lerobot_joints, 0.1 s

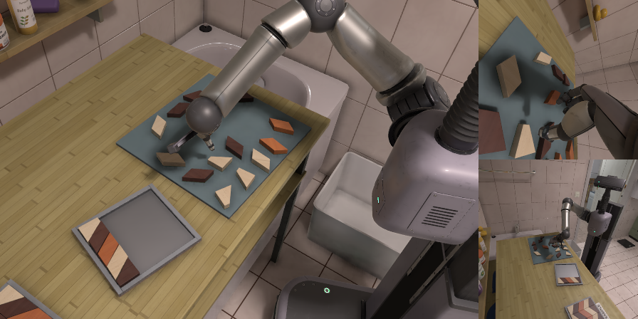R joints 127 13 35 95 -79 -82 113, 498 -151 869, -26 -18 -95, 53 -85 1, 34, tips 12 7 105, 12 72 105, 6 37 62, -9 34 55. Torso joints 687. Base. Camera 350 564 1618, 6 -66 -75, -98 -18 8
{"j1.pos": 127.0, "j2.pos": 13.2, "j3.pos": 35.2, "j4.pos": 95.3, "j5.pos": -78.9, "j6.pos": -81.5, "j7.pos": 113.4, "grip.pos": 42, "thumb_x.pos": 12.4, "thumb_y.pos": 7.3, "thumb_z.pos": 104.8, "index_x.pos": 12.2, "index_y.pos": 71.7, "index_z.pos": 105.5, "middle_x.pos": 5.7, "middle_y.pos": 36.6, "middle_z.pos": 61.7, "ring_x.pos": -8.7, "ring_y.pos": 34.3, "ring_z.pos": 55.1, "t1.pos": 686.6, "forward.pos": 0.0, "left.pos": 0.0, "turn_left.pos": 0.0}

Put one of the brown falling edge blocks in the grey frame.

{"j1.pos": 127.2, "j2.pos": 20.4, "j3.pos": 29.5, "j4.pos": 91.5, "j5.pos": -72.6, "j6.pos": -86.6, "j7.pos": 119.4, "grip.pos": 42, "thumb_x.pos": 12.3, "thumb_y.pos": 6.9, "thumb_z.pos": 104.9, "index_x.pos": 12.2, "index_y.pos": 71.9, "index_z.pos": 105.5, "middle_x.pos": 5.7, "middle_y.pos": 36.4, "middle_z.pos": 61.3, "ring_x.pos": -8.7, "ring_y.pos": 34.3, "ring_z.pos": 55.2, "t1.pos": 686.2, "forward.pos": 0.0, "left.pos": 0.0, "turn_left.pos": 0.0}
